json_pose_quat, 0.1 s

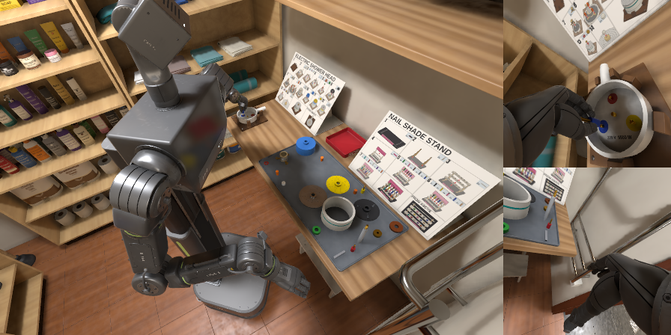R 380 -198 139, 0 0 -100, 100 0 0, 81, tips 13 -10 103, 18 89 104, 3 90 105, -11 90 102, -24 88 86. L -52 691 66, -16 5 -99, -31 -95 0, 7, tips 12 -29 104, 20 -49 105, 5 -49 106, -8 -36 48, -18 -34 44. Base. Camera 415 -419 925, -26 60 -75, 96 27 -11
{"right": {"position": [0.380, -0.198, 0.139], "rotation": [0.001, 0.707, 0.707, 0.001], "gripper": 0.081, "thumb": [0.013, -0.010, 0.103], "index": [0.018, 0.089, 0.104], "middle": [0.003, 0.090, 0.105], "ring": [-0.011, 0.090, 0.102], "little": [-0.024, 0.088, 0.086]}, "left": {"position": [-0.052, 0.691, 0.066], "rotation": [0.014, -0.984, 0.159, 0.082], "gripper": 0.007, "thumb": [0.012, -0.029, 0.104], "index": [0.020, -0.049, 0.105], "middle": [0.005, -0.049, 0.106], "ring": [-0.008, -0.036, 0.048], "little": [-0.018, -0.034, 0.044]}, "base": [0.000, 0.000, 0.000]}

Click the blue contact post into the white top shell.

{"right": {"position": [0.380, -0.199, 0.139]}, "left": {"position": [-0.058, 0.693, 0.059], "rotation": [0.016, -0.984, 0.153, 0.085], "gripper": 0.000, "thumb": [0.012, -0.037, 0.102], "index": [0.019, -0.047, 0.105], "middle": [0.005, -0.045, 0.104], "ring": [-0.008, -0.036, 0.049], "little": [-0.018, -0.035, 0.045]}}
